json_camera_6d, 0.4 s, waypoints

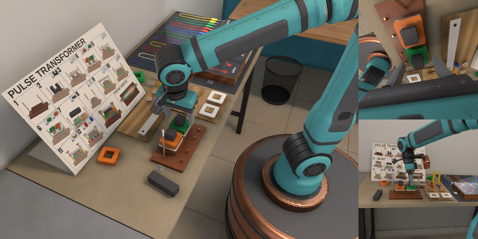R 1 -6 920, 8 59 81, -91 -29 30, 69. Camera 726, 0 -71 -70
{"arm": {"position": [0.001, -0.006, 0.920], "rotation": [-0.413, 0.755, -0.509, -0.907, -0.292, 0.303], "gripper": 0.069}}

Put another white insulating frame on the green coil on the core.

{"arm": {"position": [0.036, -0.063, 0.927], "rotation": [-0.416, 0.730, -0.542, -0.907, -0.294, 0.300], "gripper": 0.069}}
